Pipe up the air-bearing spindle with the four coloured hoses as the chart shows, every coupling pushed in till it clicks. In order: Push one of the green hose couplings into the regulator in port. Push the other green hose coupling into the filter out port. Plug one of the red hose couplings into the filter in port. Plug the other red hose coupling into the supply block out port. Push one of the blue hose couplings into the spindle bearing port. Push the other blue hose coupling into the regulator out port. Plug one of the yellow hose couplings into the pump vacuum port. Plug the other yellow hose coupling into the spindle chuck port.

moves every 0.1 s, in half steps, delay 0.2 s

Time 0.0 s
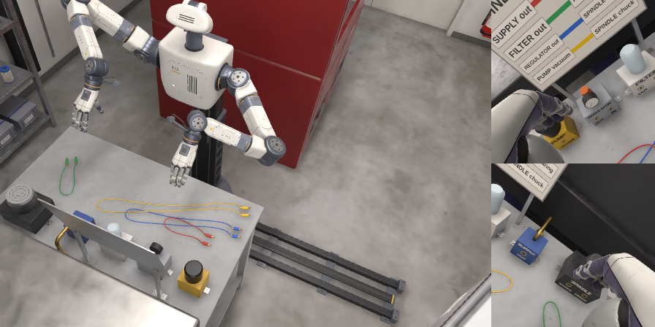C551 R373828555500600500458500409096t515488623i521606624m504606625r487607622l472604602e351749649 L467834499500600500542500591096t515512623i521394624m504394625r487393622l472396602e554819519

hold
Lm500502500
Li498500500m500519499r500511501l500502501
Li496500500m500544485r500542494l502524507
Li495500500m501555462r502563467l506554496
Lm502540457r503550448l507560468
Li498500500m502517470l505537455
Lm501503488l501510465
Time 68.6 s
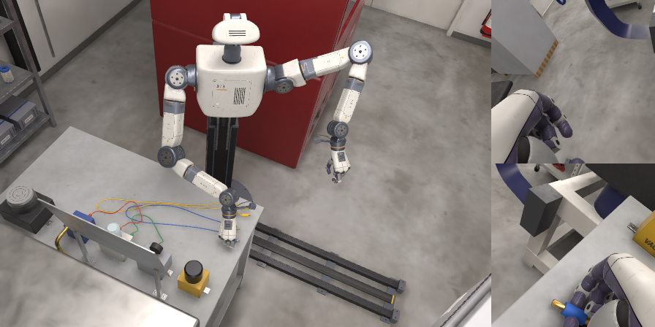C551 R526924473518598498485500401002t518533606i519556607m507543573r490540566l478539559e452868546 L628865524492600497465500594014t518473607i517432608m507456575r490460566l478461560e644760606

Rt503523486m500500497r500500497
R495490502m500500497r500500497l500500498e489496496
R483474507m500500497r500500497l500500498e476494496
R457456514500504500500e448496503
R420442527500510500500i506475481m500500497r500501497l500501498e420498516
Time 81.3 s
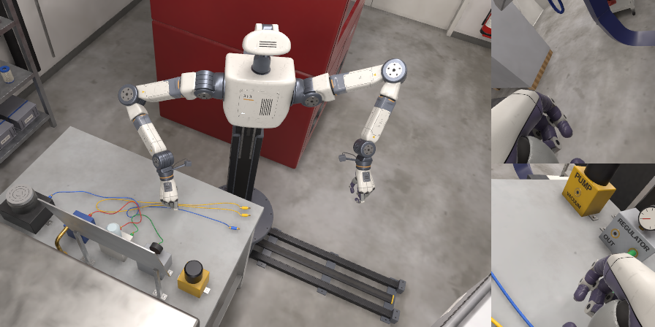C551 R463905506517599502511500401014t517527606i517567608m506543574r490540566l479539559e410830596 L651865497491600498475500597014t518473607i517432608m507456575r490460566l478461560e676760576

B526568471
B524569471
B522566472
B520564473
B517560475
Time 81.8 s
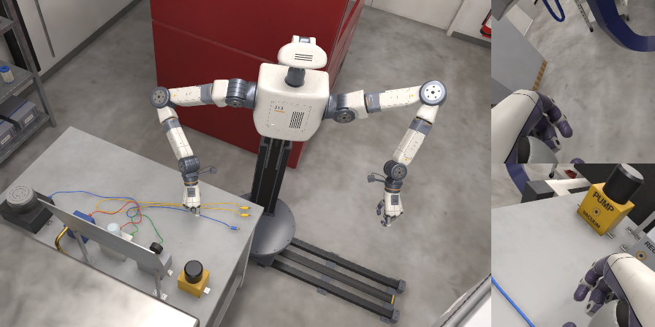C551 R488905500517599500500500400014t517527606i517567608m506543574r490540566l479539559e444830595 L675865471491600499486500599014t518473607i517432608m507456575r490460566l478461560e707760547

B515555477
B512549480
B509542483
B507534486
B506527489
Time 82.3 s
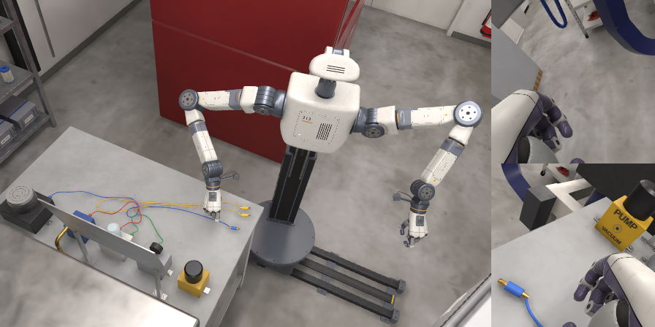C551 R509905495517599499492500400014t517527606i517567608m506543574r490540566l479539559e474830594 L693865450491600500495500600014t518473607i517432608m507456575r490460566l478461560e732760523

B504518492
B502510496
hold
hold
hold
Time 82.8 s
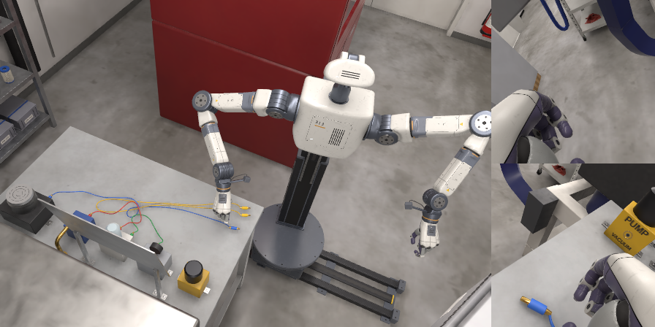C551 R518905493516599498488500401014t517527606i517567608m506543574r490540566l479539559e487830593 L700865441491600500498500600014t518473607i517432608m507456575r490460566l478461560e741760513

hold
hold
R505502498
R516510491
R528524482
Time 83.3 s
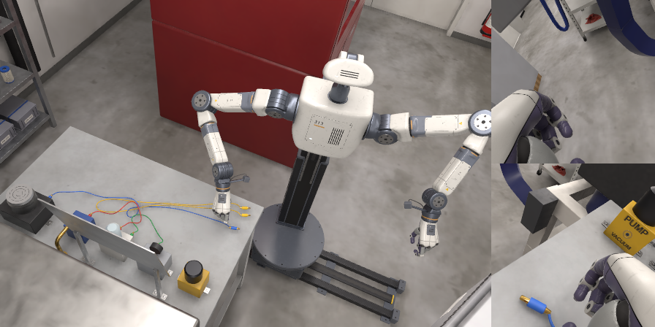C551 R518905494517599498488500401014t517527606i517567608m506543574r490540566l479539559e486830593 L700865442491600500498500600014t518473607i517432608m507456575r490460566l478461560e741760513

R534550476
R534570476
R528574482
R517562489
R506546496
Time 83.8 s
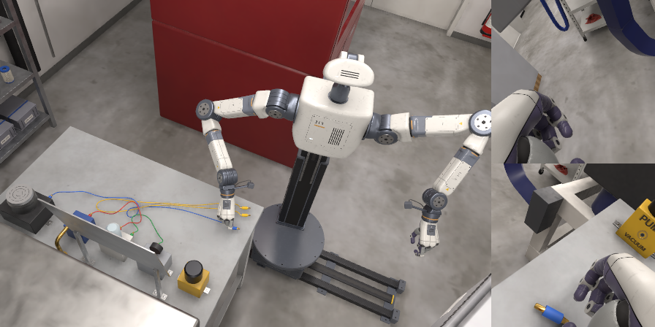C551 R524914490517599498488500401014t517527606i517567608m506543574r490540566l479539559e493844591 L700865442491600500498500600014t518473607i517432608m507456575r490460566l478461560e741760513

R502530501
hold
hold
hold
R500500500t501505500i501495500
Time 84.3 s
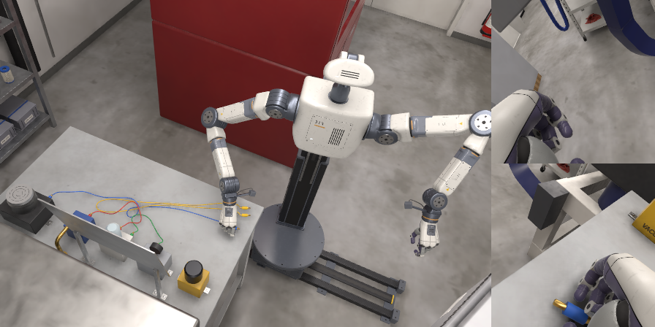C551 R526924488517599498488500401014t517527606i517567608m506543574r490540566l479539559e498851589 L700865442491600500498500600014t518473607i517432608m507456575r490460566l478461560e741760513

hold
Ri500495500
Rt500502500i500495500
Ri501495500
Rt500502500i501495500
Rt500503500i500497500
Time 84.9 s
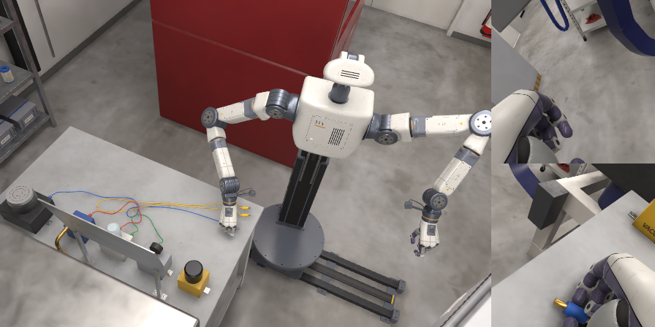C551 R526924489517599498488500401006t518532606i518561608m506543574r490540566l479539559e498851589 L700865442491600500498500600014t518473607i517432608m507456575r490460566l478461560e742760513

Rt500504497i500496497m500500499
Rt502514492i503486491m500500497r500500498l500501498
Rt503522485i505479484r500500497l501500497
Rt503523485i505478483m500500497r500500497l501501497
Rt503524485i505477483m500500497r500500497l501501498
